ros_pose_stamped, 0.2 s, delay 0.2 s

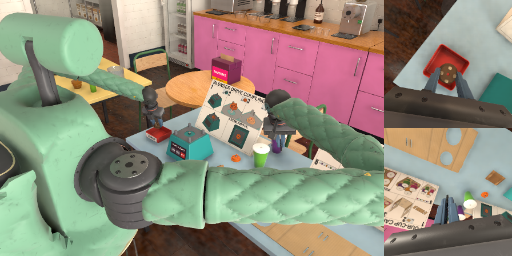R 745 -276 291, 32 -3 -95, -41 90 -16, 4. L 790 459 91, 31 10 -95, 29 -96 0, 37. Base. Camera -211 -656 946, 65 56 -51, 65 -76 -1
right_pose: {position: {x: 0.7448, y: -0.2763, z: 0.2914}, orientation: {x: -0.220, y: 0.962, z: -0.049, w: 0.156}}
right_gripper: {position: 0.0045}
left_pose: {position: {x: 0.7901, y: 0.4587, z: 0.0914}, orientation: {x: -0.976, y: -0.145, z: -0.163, w: 0.026}}
left_gripper: {position: 0.0369}
base: {forward: 0.0000, left: 0.0000, turn_left: 0.000}

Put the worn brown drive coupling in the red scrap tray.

right_pose: {position: {x: 0.7442, y: -0.2768, z: 0.2904}, orientation: {x: -0.220, y: 0.962, z: -0.049, w: 0.156}}
right_gripper: {position: 0.0000}
left_pose: {position: {x: 0.7899, y: 0.4657, z: 0.0722}, orientation: {x: -0.975, y: -0.149, z: -0.162, w: 0.026}}
left_gripper: {position: 0.0270}
